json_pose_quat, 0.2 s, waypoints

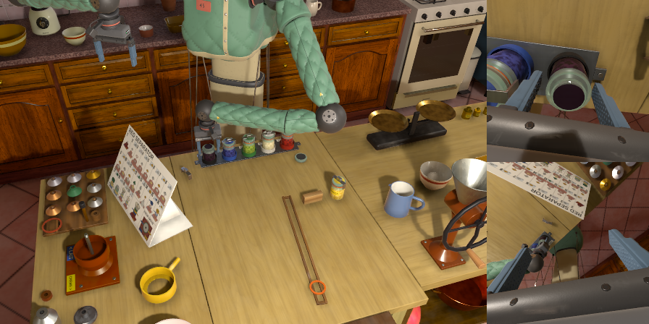R 613 -192 577, 0 0 -100, 0 -100 0, 110. L 390 26 61, 0 0 -100, 44 -90 0, 70. Base. Camera 1821 592 1297, -73 -21 -65, -27 96 0
{"right": {"position": [0.613, -0.192, 0.577], "rotation": [0.000, 1.000, 0.000, -0.001], "gripper": 0.110}, "left": {"position": [0.390, 0.026, 0.061], "rotation": [0.001, -0.974, -0.228, 0.000], "gripper": 0.070}, "base": [0.000, 0.000, 0.000]}

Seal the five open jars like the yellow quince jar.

{"right": {"rotation": [0.001, 1.000, 0.000, -0.001]}, "left": {"position": [0.391, 0.026, 0.097], "rotation": [0.001, -0.973, -0.230, -0.001]}, "base": [0.000, 0.000, 0.001]}
